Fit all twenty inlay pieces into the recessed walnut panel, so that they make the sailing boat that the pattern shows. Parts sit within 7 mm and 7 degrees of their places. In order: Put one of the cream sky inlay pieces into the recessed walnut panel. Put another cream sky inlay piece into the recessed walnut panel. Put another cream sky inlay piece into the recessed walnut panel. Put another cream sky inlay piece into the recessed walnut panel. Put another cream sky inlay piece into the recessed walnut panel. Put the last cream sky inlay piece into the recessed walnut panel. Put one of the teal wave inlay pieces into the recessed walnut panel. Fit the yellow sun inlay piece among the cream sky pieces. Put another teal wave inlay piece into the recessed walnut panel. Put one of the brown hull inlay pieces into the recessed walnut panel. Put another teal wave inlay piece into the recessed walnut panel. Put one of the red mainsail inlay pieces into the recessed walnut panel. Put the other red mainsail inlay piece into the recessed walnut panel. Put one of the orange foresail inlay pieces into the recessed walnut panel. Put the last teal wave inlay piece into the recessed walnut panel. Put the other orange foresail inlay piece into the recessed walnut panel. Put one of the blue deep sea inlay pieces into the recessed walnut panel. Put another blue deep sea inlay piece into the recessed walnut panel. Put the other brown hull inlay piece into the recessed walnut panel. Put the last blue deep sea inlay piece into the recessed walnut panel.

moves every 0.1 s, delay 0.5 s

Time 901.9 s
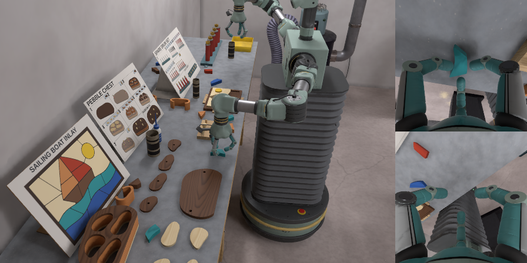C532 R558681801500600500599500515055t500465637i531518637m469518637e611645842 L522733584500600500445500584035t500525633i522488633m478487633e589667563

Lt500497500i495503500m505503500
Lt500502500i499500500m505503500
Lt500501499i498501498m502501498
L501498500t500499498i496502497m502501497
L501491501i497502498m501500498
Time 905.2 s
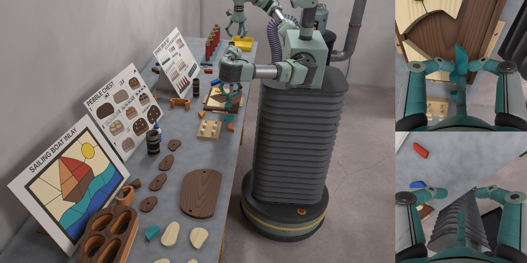C532 R558681802500600500599500515055t500465637i531518637m469518637e611645842 L541725691500600500588500548024t500522633i518490633m484492632e534656622

L501500497
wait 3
L502500499501498500500
L502501499501496499500
L502502499501496499500
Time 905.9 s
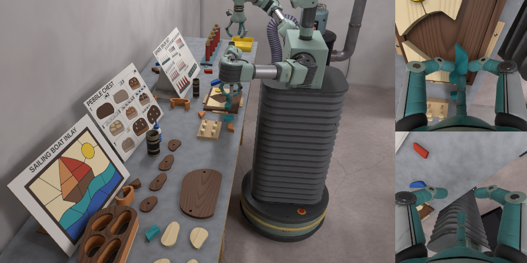C532 R558681802500600500599500515055t500465637i531518637m469518637e611645842 L541725691500600500588500548024t500522633i518490633m484492632e534656622

L502503499501497499500
L502505499
L501507499
L500507498
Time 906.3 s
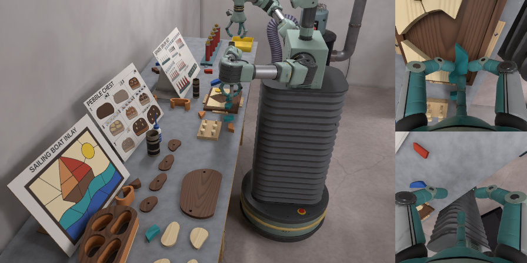C532 R558681802500600500599500515055t500465637i531518637m469518637e611645842 L542725691501600501587499549024t500522633i518490633m484492632e534657621

L499506498
L499506497
L500505497
L500503498
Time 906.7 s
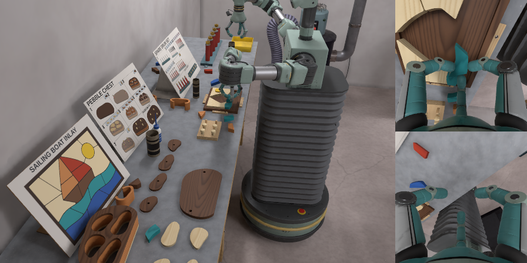C532 R558681802500600500599500515055t500465637i531518637m469518637e611645842 L542727691502600502586498552024t500522633i518490633m484492632e534659621

hold
hold
hold
Lt500498499i498502499
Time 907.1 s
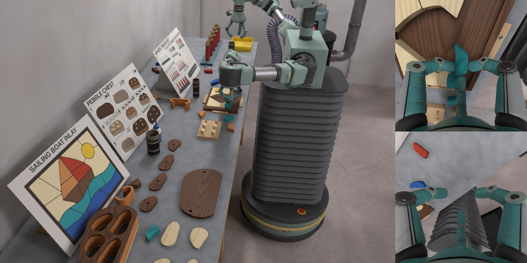C532 R558681802500600500599500515055t500465637i531518637m469518637e611645842 L541730690502600502586498552024t500522633i518490633m484492632e534660620

Lt500499500i499500500
Lt500502500i501499500m499499500
Lt500503500i503499500m497498500
Lt500504500i503498500m496498500
Lt500501500m496498501
Lm498498501
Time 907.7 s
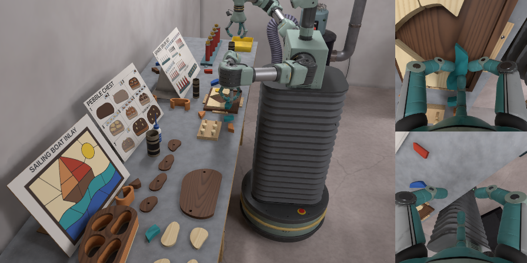C532 R558681802500600500599500515055t500465637i531518637m469518637e611645842 L541730690502600502586498552024t500522633i518490633m484492632e534661620

hold
L501498499i500500499
L501496499
L501493499
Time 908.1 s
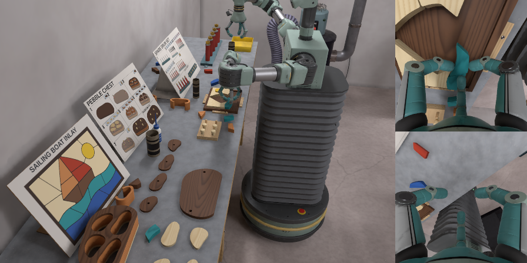C532 R558681802500600500599500515055t500465637i531518637m469518637e611645842 L541730690502600502586498552031t500525633i521488633m480490632e534661620

L501491499
L501491498
hold
hold
L501499499
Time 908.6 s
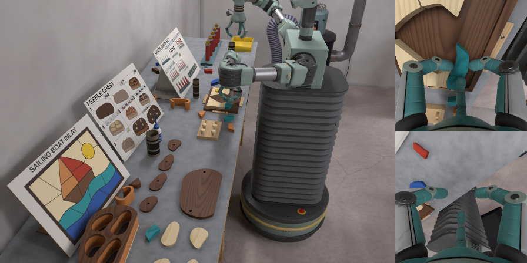C532 R558681802500600500599500515055t500465637i531518637m469518637e611645842 L541730690502600502586498552032t500524633i521488632m480488633e534660620

hold
hold
L502493494500499501500
L502487486500497500500
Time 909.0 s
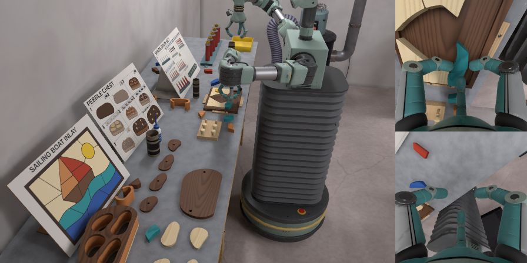C532 R558681802500600500599500515055t500465637i531518637m469518637e611645842 L541727690502600502586498552032t500524633i521488632m480488633e534659620

L503481468500494500500
L504480451500491500500
L505481436500488500500
L505482428500487500500
L506483424499486500500
L506483424499485500500
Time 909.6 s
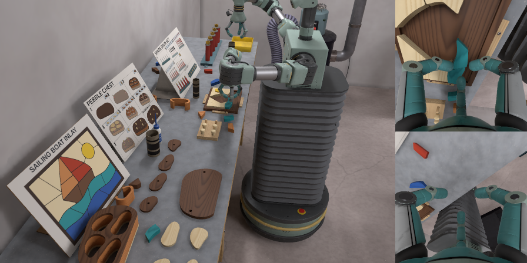C532 R558681802500600500599500515055t500465637i531518637m469518637e611645842 L541725687501600501584498554032t500524633i521488632m480488633e536656615

L506483424499485500500
L506483424499485500500
L506483424499486500500
L506484424498486500500
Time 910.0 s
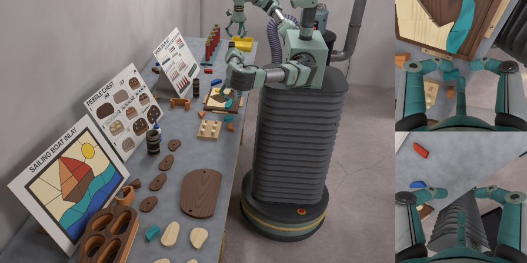C532 R558681801500600500599500515055t500465637i531518637m469518637e611645842 L543718665501600502576498565032t500524633i521488632m480488633e552654591

L505483424498486500500
L505483424498485500500
L505483426499485500500
L505484429499486500500
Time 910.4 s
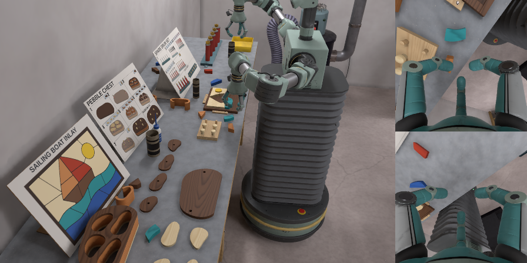C532 R558681801500600500599500515055t500465637i531518637m469518637e611645842 L544712637500600502562498578032t500524633i521488632m480488633e576656570

L504486439498488500500
L504488450498491500500
L502491465498493500500
L501493477
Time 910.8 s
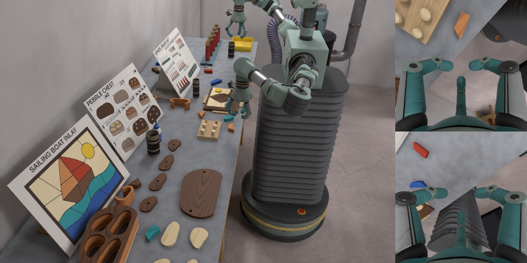C532 R558681801500600500599500515055t500465637i531518637m469518637e611645842 L546707610500600501547499588032t500524633i521488632m480488633e598664560

L501496489499498500500
hold
hold
hold
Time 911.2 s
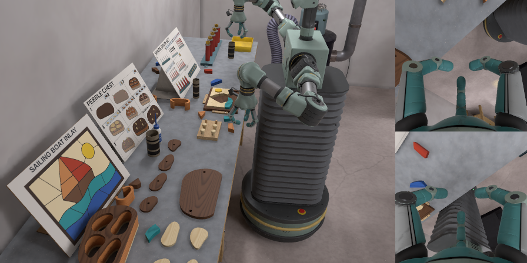C532 R558681801500600500599500515055t500465637i531518637m469518637e611645842 L548702587499600501534499594032t500524633i521488632m480488633e607669558

hold
hold
hold
L501498501
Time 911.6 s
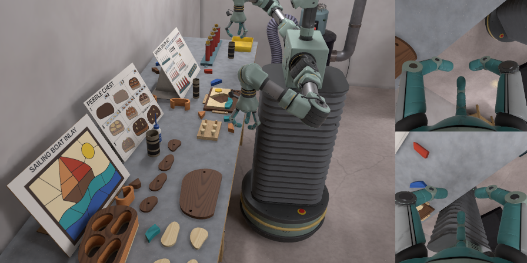C532 R558681801501600500599500515055t500465637i531518637m469518637e611645842 L548702584499600500532500595032t500524633i521488632m480488633e608669558

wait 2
B499502498
B498508491
B496518482
B494527472
B492536464
B491544456
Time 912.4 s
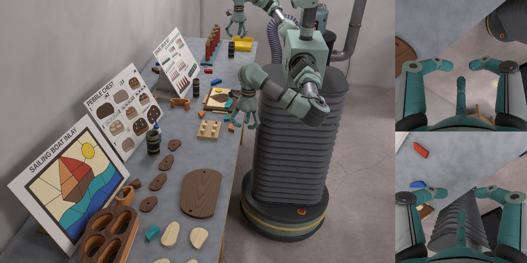C532 R559681801501600500599500514055t500465637i531518637m469518637e611645842 L547701585499600500532500595032t500524633i521488632m480488633e607669558

B489551449
B488557442
B488561437
B488564434
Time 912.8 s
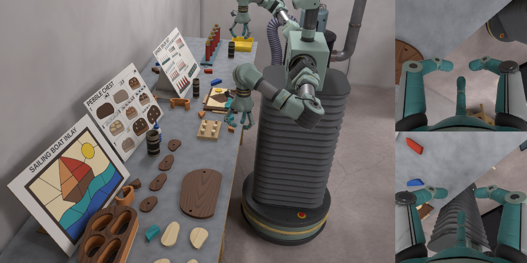C532 R569681795500600499600500505055t500465637i531518637m469518637e623644832 L538701580499600500541500591032t500524633i521488632m480488633e597669550

B487567433
B487568432
B488567432
B488564434
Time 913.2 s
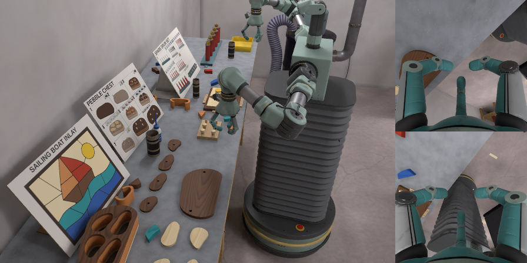C532 R586681782500600499599500490055t500465637i531518637m469518637e647645808 L522701575499600500554500584032t500524633i521488632m480488633e573669534

B488561438
B489556443
B490550449
B491543456
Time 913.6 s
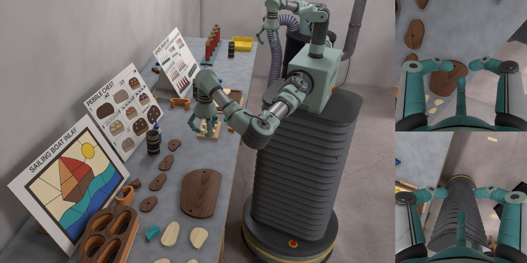C532 R604681761500600500595500470055t500465637i531518637m469518637e669645775 L500701571499600500570500571032t500524633i521488632m480488633e541669521

B492535464
B494527473
B496518482
B498508492
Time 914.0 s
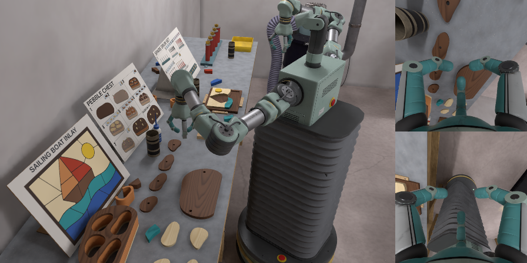C532 R616681739500600500588500452055t500465637i531518637m469518637e682645743 L478702572500600500583500557032t500524633i521488632m480488633e512669516

hold
hold
hold
hold
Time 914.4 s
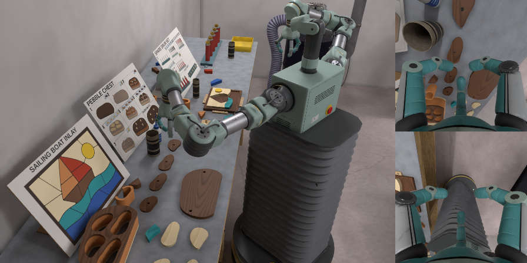C532 R620680730500600500584500446055t500465637i531518637m469518637e687645726 L470702573500600501586500551032t500524633i521488632m480488633e498669515

hold
hold
hold
hold
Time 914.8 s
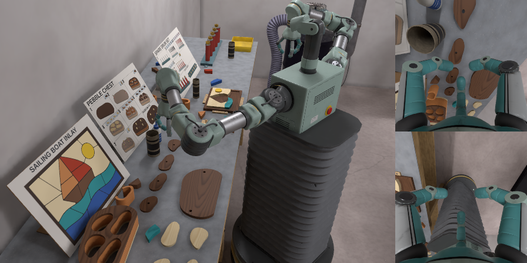C532 R621681730500600499584500446055t500465637i531518637m469518637e687645726 L470701574499600500586500550032t500524633i521488632m480488633e498669515

L498501495500499500500t500502500i502499500m497498500
L492504488500497500500t500503500i503499500
L483509475500494500500
L475514465500491500500
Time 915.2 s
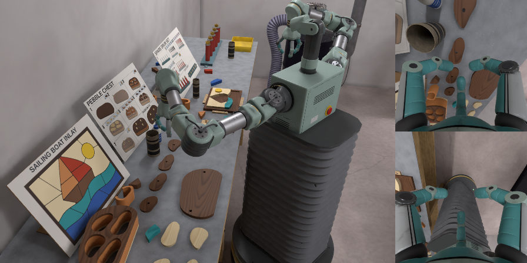C532 R620681730500600500584500446055t500465637i531518637m469518637e687645726 L470702573500600501586500550032t500524633i521488632m480488633e498669514

L468518456500489500500e514506485
L464520451500489500500e513501486
L463521449499488500500
L463522449499488501500
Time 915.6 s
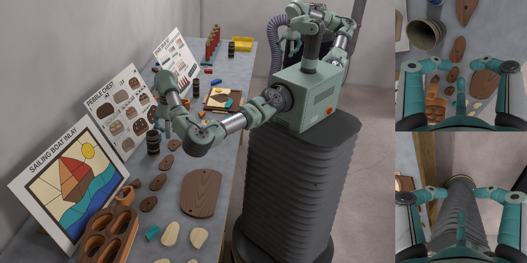C532 R620681730500600499584500446055t500465637i531518637m469518637e687645726 L467703570500600500585500553037t500527633i523487632m477487633e499671513

L463521451499488501500
L466521453499488501500
L472522462500490501500
L480523472500493501500
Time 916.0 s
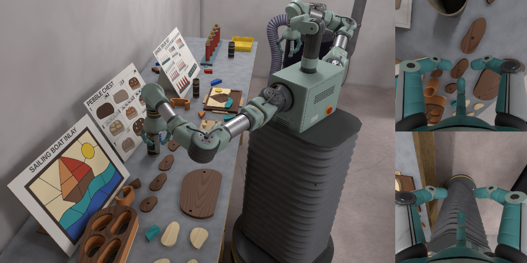C532 R620681730500600500584500446055t500465637i531518637m469518637e687644726 L455711553501600501576499564038t500527633i523487632m477486633e504672508

L489519485
L496514493
L500507498
hold
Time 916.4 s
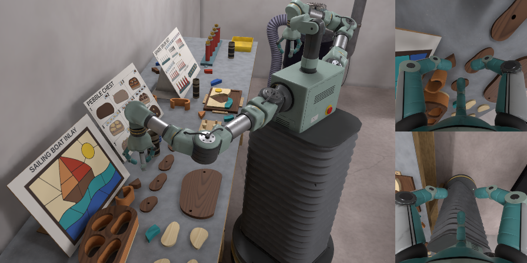C532 R620681730500600500584500446055t500465637i531518637m469518637e687644726 L441720535501600500565499576038t500527633i523487632m477486633e504672507

L501499500
hold
hold
L501501500
